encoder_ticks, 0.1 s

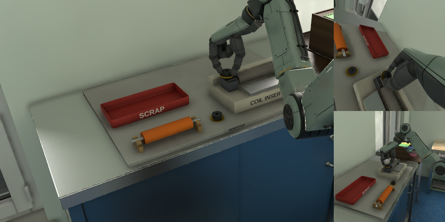R joints 13 36 94 31 -104 -40, 702 -30 112, 1 0 -100, 75 66 1, 11, tips 19 35 148, 21 76 150, 8 53 78, -13 50 69. Torso joints 643. Camera -280 421 644, 82 -22 -52, -31 -95 -9
2197,2455,3123,2395,867,1590,11,19,35,148,21,76,150,8,53,78,-13,50,69,643

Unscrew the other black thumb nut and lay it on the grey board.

2197,2456,3122,2396,866,1593,0,21,48,145,22,62,146,8,53,76,-13,51,68,643
